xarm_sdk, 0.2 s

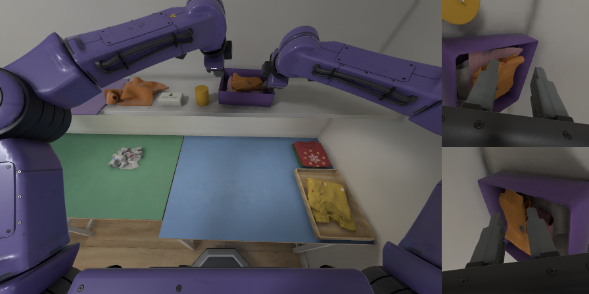R 649 -168 495, 78 0 -63, -62 8 -78, 30. L 652 4 538, 74 -12 -67, 67 -3 74, 42. Base. Head 0 50. Camera 128 0 740, 64 0 -77, 0 -100 0
right.set_servo_cartesian([649.0, -167.8, 495.0, -128.9, 3.6, -93.1])
right.set_gripper_position(272)
left.set_servo_cartesian([651.9, 4.3, 538.5, 131.8, 3.7, 83.7])
left.set_gripper_position(377)
base.move(0.0, 0.0, 0.0)
head.move(0.0, 50.0)

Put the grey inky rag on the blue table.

right.set_servo_cartesian([628.3, -183.9, 513.0, -129.9, 3.5, -93.2])
left.set_servo_cartesian([631.6, 2.1, 554.8, 135.4, 3.6, 84.0])
